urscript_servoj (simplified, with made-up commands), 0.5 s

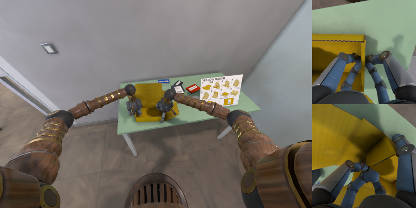R joints 43 61 -96 102 49 -78 -18, 710 -107 45, 28 10 -95, 15 98 14, 0, tips 0 4 170, 113 1 178, -3 20 175, 26 0 113. L joints 39 66 -95 92 66 -85 10, 693 139 39, 0 -3 -100, -71 71 -2, 9, tips 0 14 173, 14 -4 173, 4 -15 171, -10 4 171. Torso joints 375. Base. Camera 115 -5 816, 66 -4 -75, -6 -100 0
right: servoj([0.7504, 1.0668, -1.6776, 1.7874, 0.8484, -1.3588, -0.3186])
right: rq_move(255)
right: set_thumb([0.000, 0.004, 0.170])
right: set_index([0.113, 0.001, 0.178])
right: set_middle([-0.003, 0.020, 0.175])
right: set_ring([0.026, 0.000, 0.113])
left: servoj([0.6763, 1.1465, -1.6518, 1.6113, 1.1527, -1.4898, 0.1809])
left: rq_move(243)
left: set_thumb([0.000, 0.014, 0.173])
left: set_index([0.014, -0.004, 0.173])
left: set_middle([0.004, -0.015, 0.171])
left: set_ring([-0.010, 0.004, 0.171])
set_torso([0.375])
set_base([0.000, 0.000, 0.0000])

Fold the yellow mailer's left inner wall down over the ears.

right: servoj([0.7510, 1.0638, -1.6817, 1.7892, 0.8336, -1.3558, -0.3088])
right: rq_move(229)
right: set_thumb([0.000, -0.014, 0.176])
right: set_index([0.133, 0.001, 0.167])
right: set_middle([-0.003, 0.028, 0.174])
right: set_ring([0.025, 0.000, 0.113])
left: servoj([0.6772, 1.1437, -1.6533, 1.6083, 1.1523, -1.4858, 0.1767])
left: rq_move(255)
left: set_thumb([0.000, 0.000, 0.164])
left: set_index([-0.011, -0.001, 0.154])
left: set_middle([0.000, 0.006, 0.157])
left: set_ring([0.011, 0.000, 0.155])
set_base([0.000, 0.000, 0.0002])
